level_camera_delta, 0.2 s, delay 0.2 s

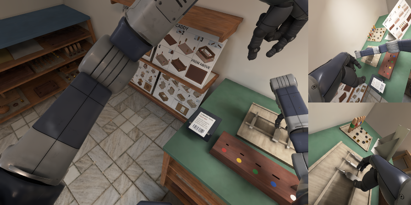R 579 576 339, 3 100 -2, 77 -4 -64, 36, tips 15 21 124, 24 73 125, 7 72 125, -10 41 66, -21 39 60. L 232 171 286, 0 100 0, -97 0 -22, 16, tips 15 -25 125, 15 -69 126, 6 -43 74, -10 -40 66, -21 -39 60. Base. Camera 649, 0 76 65, 100 0 0

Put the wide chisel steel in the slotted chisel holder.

R500532498500498500499t500500500i500499500m500500500r500500499l500500500 L500500500t500500500i500501500m500500500r500500500l500500499 B500500500
